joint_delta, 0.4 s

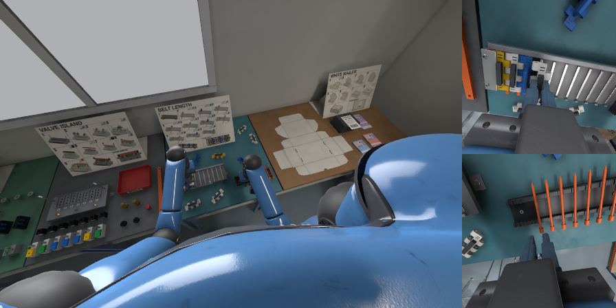R joints -6 -10 116 0 -105 6, 366 -185 63, 0 0 -100, 0 -100 0, 14. L joints -16 10 98 0 -107 16, 475 106 84, 0 0 -100, 1 -100 0, 9. Torso joints 787. Base. Camera 96 -19 848, 51 -14 -85, -27 -96 0

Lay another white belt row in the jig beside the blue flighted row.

R509481459500558491500 L503495467500538497492 B500500500
